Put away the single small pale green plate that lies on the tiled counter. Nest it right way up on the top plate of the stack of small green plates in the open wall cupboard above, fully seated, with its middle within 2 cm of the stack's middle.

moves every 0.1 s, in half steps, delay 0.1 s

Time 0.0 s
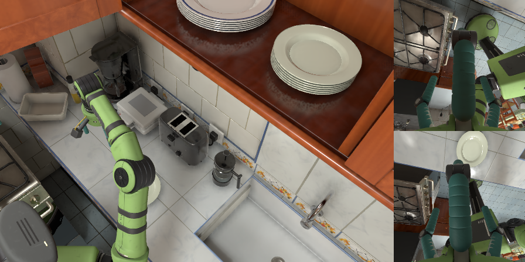C555 R430740410500600500600500502102e465703353 L351715386500600500600500501102e329693330

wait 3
Re504492499 L500502500e495492497
R500502500e508486500 Le489486495
Re511480499 Le485480494
Re513476499 Le483476493
Re515472500 Le482474491
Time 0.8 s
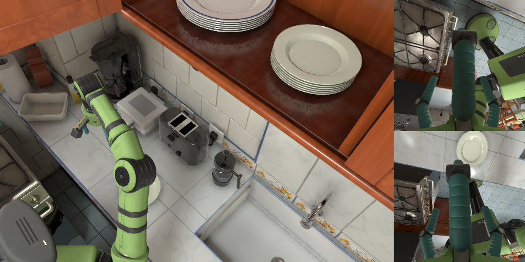C555 R430740410500600500600500502102e466700353 L351715386500600500600500501102e327691329

Re515468500 Le480468490
Re516464502 Le477466492
Re516460502 Le477462492
Re518458503 Le475458491
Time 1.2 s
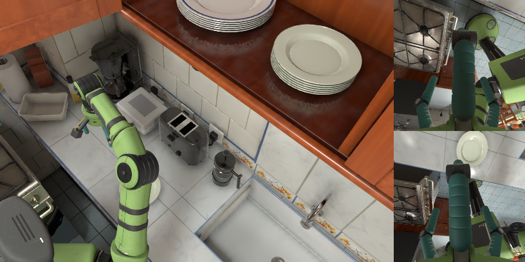C555 R430740410500600500600500502102e469695353 L351715386500600500600500501102e324686328

Re517456505 Le475456491
Re517454505 Le475454493
Re515452506 Le477454494
Re512452507 Le478454496
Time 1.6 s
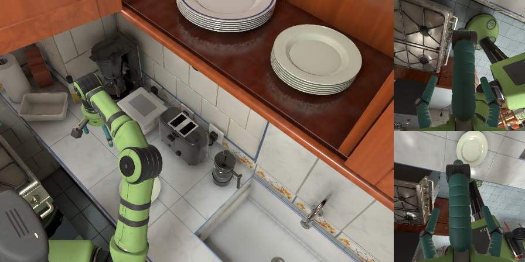C555 R430740410500600500600500502102e471688354 L351715386500600500600500501102e320679327

Re512454507 Le478454496
Re512454509 Le480454499
Re512454509 Le480454499
Re510454511 Le481454501
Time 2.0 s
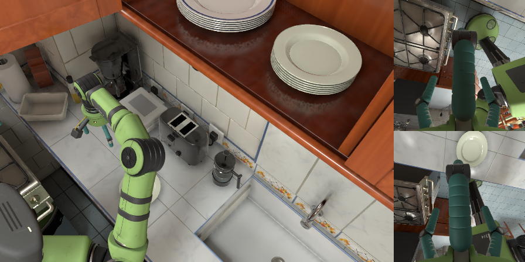C555 R430740410500600500600500502102e473680355 L351715386500600500600500501102e317671326

Re508456510 Le483454502
Re508456510 Le485454502
Re505456512 Le484454504
Re505456512 Le484454504
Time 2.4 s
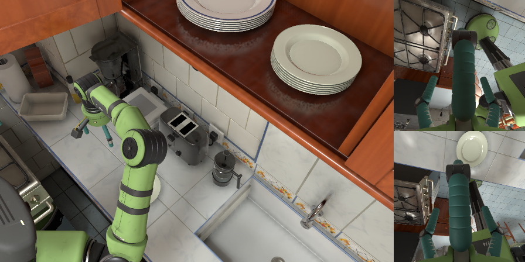C555 R430740410500600500600500501102e474673356 L350715386500600500600500501102e314664327

Re505458514 Le486454505
Re503458513 Le488454507
Re503458513 Le490454508
Re500458515 Le490454508
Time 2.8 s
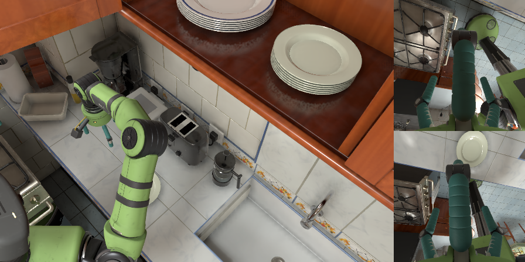C555 R430740410500600500600500502102e475667359 L350715386500600500600500501102e312657328

R499498502e501462513 Le492456508
Re499468512 Le494462507
Re499474510 L500498500e494470507
Re500480508 L500498500e497476505
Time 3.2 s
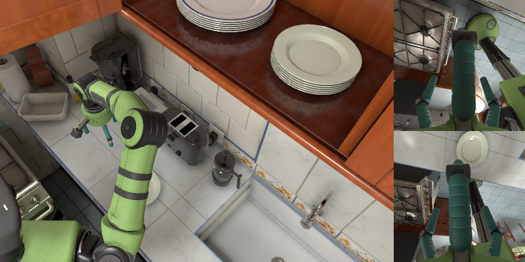C555 R430740410500600500600500501102e475661361 L351716386500600500600500501102e311651329

Le497480505
hold
hold
hold
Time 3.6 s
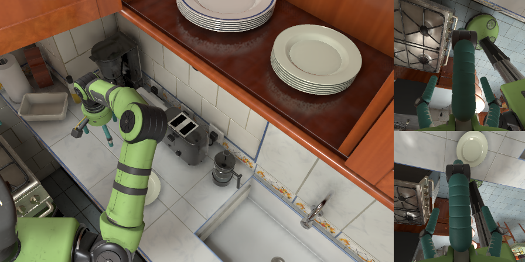C555 R430740410500600500600500502102e475659361 L351715386500600500600500501102e311648330

hold
R503528495497500510500e532524513
R506560491494500521500e564558523
R510598486489502534500e598600530
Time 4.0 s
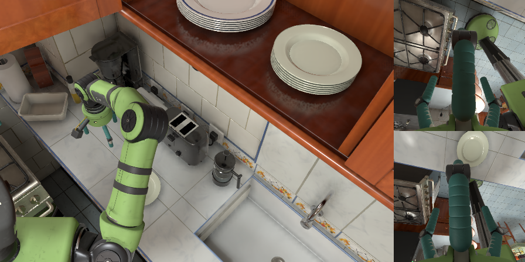C555 R430743409496600499600504502102e478662363 L350715386500600500600500501102e311648330

R513620483487504542500e613632526
R516630477486510546500e614644514
R515632473485514548500e602634498
R513628468488520546500
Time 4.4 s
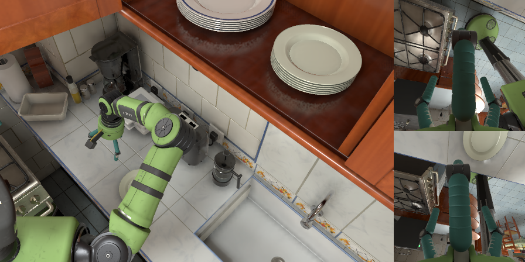C555 R431760407476597492597524498102e491677366 L351715386500600500600500501102e310648330

R512624464488524544500
R510616461491530543500
R515608460494534540500
R517600459497538536500
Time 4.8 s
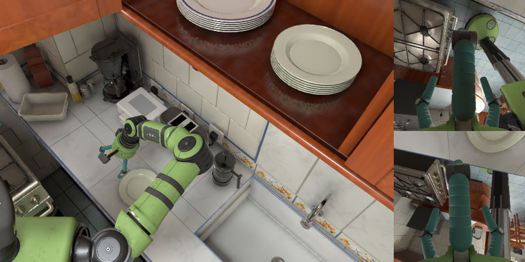C555 R433779401452588491587546484102e504696364 L350715386500600500600500501102e311648330

R520590458499542533500
R520582458503544528500
R521572460506546524500
R521566460509548521500
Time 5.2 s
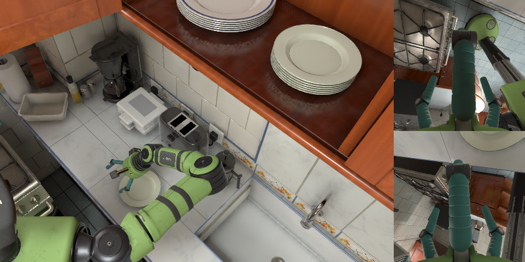C555 R436795394436577506570561463102e516711353 L351715386500600500600500501102e311648330

R522560463513548520500
R524554463516548519500
R528548464518546517500
R530542467521546516500e521528462
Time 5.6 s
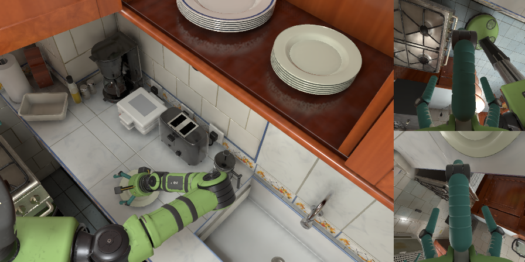C555 R440804388433569528552571452102e520716346 L351715386500600500600500501102e311648330

R534538468522546512500e519546451
R537538471524548511500e520560439
R541536472525548509500e518566432
R543534472527546507500e511568435
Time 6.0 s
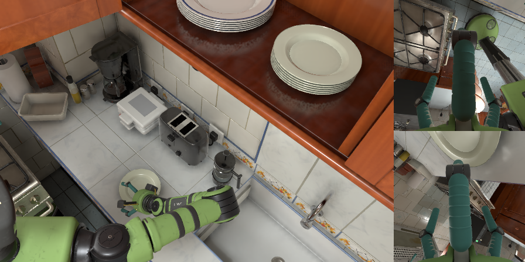C555 R445811383439559552535580450102e523724338 L350715386500600500600500501102e311648330

R545532473529544508500
R544532475531542506500
R544530475533542507500
R541526478531540506500
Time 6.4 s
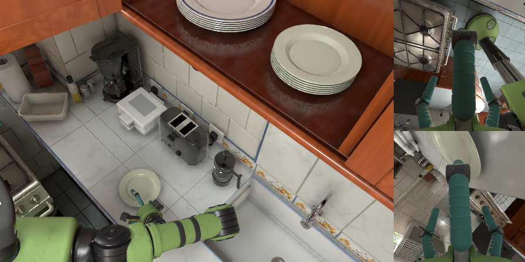C555 R452815380450549571522587456102e524732332 L351715386500600500600500501102e311648330

R539524477529536506500
R534518482526530505500
R529516485522524504500
R519510491
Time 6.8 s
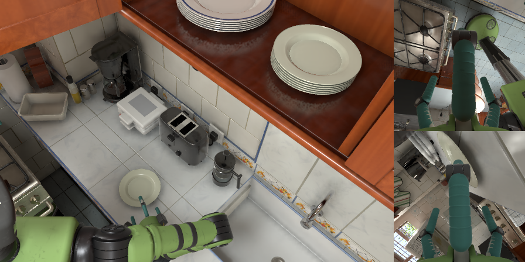C555 R457819376463535586512594467102e520741329 L351715386500600500600500501102e311648330

R510506494508508500500
hold
hold
hold
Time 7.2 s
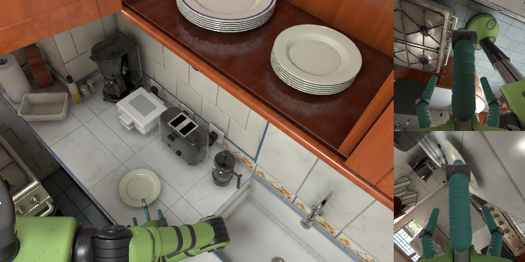C555 R459820375468531590510595471102e518745328 L351715386500600500600500501102e311648330

hold
R495512519
R489526541
R482538559
R481542565498500499500
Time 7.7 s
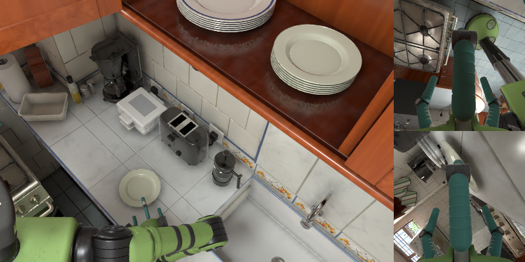C555 R458823380468530590511595471102e516747330 L351715386500600500600500501102e311648330

R479538563
R481528555e469518531
R485520541e474512526
R490512530
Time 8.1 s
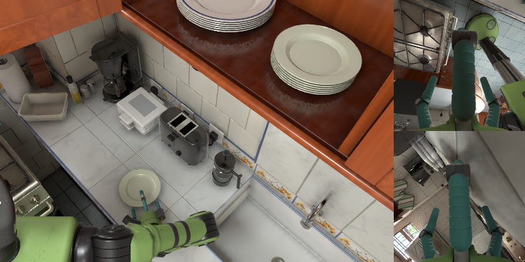C555 R455828389468531589510595471102e510751334 L351715386500600500600500501102e311648330

R493508519
R494506515500500500460
R496506514500500500460
R497504512500500500460
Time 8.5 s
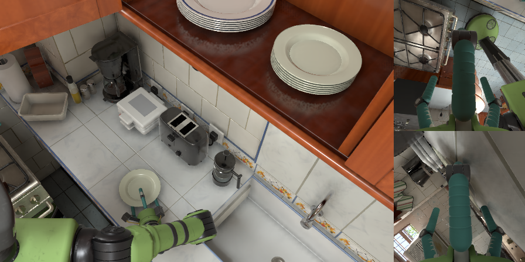C555 R454829391468532589511595470084e509751336 L351715386500600500600500501102e311648330

R498500508500500500460
R500498500500500500460
R501498498502500501460
R501498498502500501471
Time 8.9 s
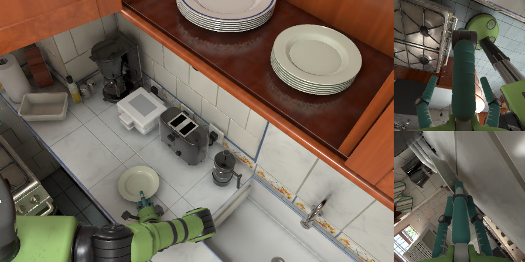C555 R454829392468532589511595470011e509752336 L351715386500600500600500501102e311648330

hold
R500496500
R501484496
R503470490
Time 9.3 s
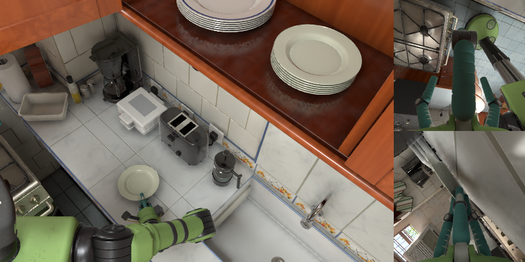C555 R454829392468532589511595470009e509751336 L351715387500600500600500501102e311648330

R507448483
R508434479
R508426479
R505432483
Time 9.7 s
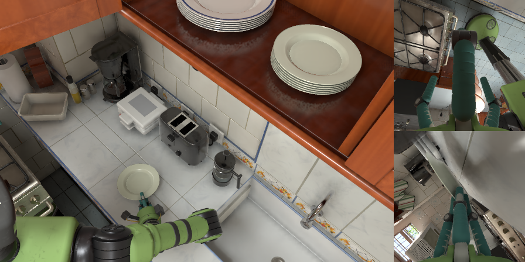C555 R455820389468532589511595470009e515746334 L351715386500600500600500501102e311647330

R503450490
hold
R501488498
hold
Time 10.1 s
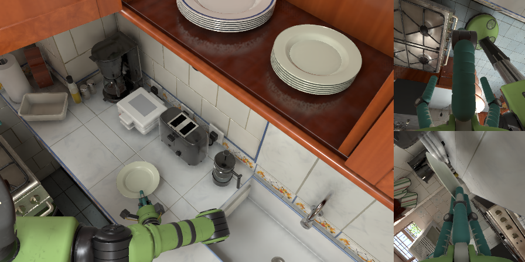C555 R455814388468532589511595470009e518742332 L351715386500600500600500501102e311648330

hold
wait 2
Re506508479
Re508514461
Re510518449
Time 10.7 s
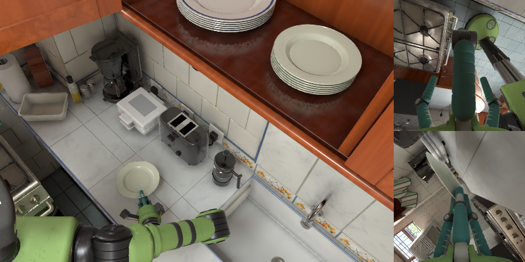C555 R455814388468532589511595470009e519743330 L351715386500600500600500501102e311648330

Re508518446
Re506518446
Re502520445
Re500520446
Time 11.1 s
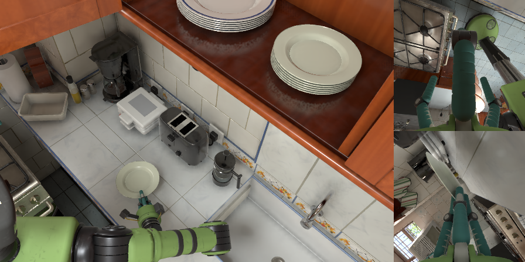C555 R455814388468532589511595470009e520746321 L351715386500600500600500501102e311648330

Re498520446
Re496520447
Re494522447
Re492522444
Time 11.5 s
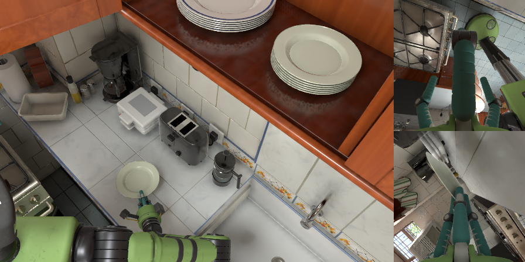C555 R455814388468532589511595470009e520748315 L351715386500600500600500501102e311648330

Re488524443
Re484524442
Re481524441
Re477526438
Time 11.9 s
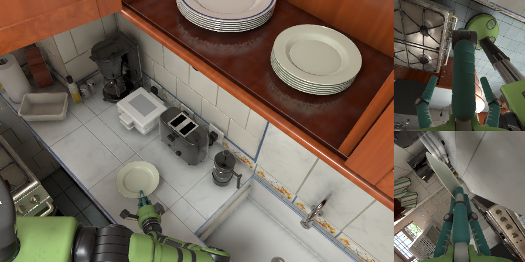C555 R455814388468532589511595470009e518752304 L351715386500600500600500501102e311648330

Re471528436
Re468530435
Re462530434
Re454532434
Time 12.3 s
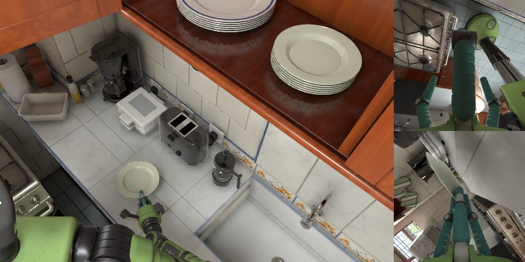C555 R455814388468532589511595470009e513757294 L351715386500600500600500501102e311648330

Re447532434
Re441534435
Re437534440
Re436530446
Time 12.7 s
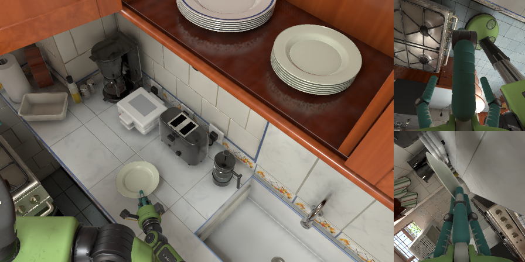C555 R455814388467531589511595470009e505762284 L351715386500600500600500501102e311648330

R500494500e438526452
R502470507502500501500e417530445
R508442515502498501500e403532445
R519408528502494501500e411530462
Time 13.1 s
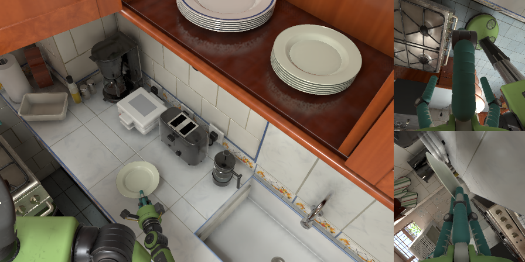C555 R455812388467531589510595471009e492767275 L351715386500600500600500501102e311648330

R529388539501490498500e448522494
R537376549499486498500
R541370555499484498500
R543366557500484500500
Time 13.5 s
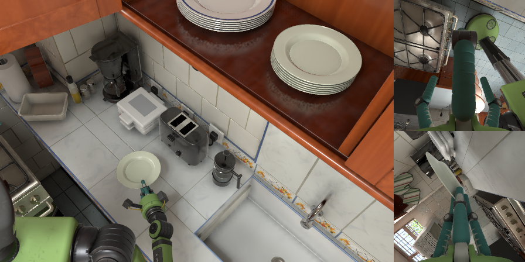C555 R459798393463532587512595471009e486769274 L350715386500600500600500501102e311648330

R543364555500484500500
R540362552502482501500
R540358546502482501500e587466585
R535356538502482501500e583458584
